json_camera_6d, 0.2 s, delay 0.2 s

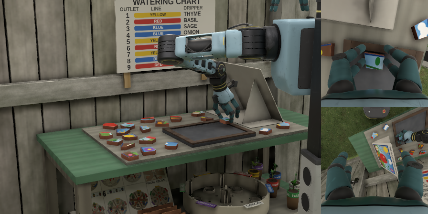R 512 -394 1818, 1 97 23, -99 4 -12, 112, tips 19 -66 131, 19 66 131, -19 66 131, -19 -66 131. L 285 38 1903, 32 84 44, 59 18 -79, 38, tips 19 27 131, 19 -27 131, -19 -29 131, -19 29 131. Base. Camera 545, -1 -97 -23
{"right": {"position": [0.512, -0.394, 1.818], "rotation": [0.122, 0.226, -0.966, -0.992, 0.040, -0.116], "gripper": 0.112, "thumb": [0.019, -0.066, 0.131], "index": [0.019, 0.066, 0.131], "middle": [-0.019, 0.066, 0.131], "ring": [-0.019, -0.066, 0.131]}, "left": {"position": [0.285, 0.038, 1.903], "rotation": [0.742, -0.510, 0.434, 0.587, 0.184, -0.788], "gripper": 0.038, "thumb": [0.019, 0.027, 0.131], "index": [0.019, -0.027, 0.131], "middle": [-0.019, -0.029, 0.131], "ring": [-0.019, 0.029, 0.131]}, "base": [0.000, 0.000, 0.000]}

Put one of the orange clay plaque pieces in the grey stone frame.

{"right": {"position": [0.513, -0.394, 1.818], "rotation": [0.123, 0.225, -0.967, -0.992, 0.040, -0.116], "gripper": 0.112, "thumb": [0.019, -0.066, 0.131], "index": [0.019, 0.066, 0.131], "middle": [-0.019, 0.066, 0.131], "ring": [-0.019, -0.066, 0.131]}, "left": {"position": [0.286, 0.052, 1.906], "rotation": [0.743, -0.510, 0.434, 0.587, 0.184, -0.788], "gripper": 0.038, "thumb": [0.019, 0.028, 0.131], "index": [0.019, -0.027, 0.131], "middle": [-0.019, -0.011, 0.127], "ring": [-0.019, 0.010, 0.126]}, "base": [0.000, 0.000, 0.000]}
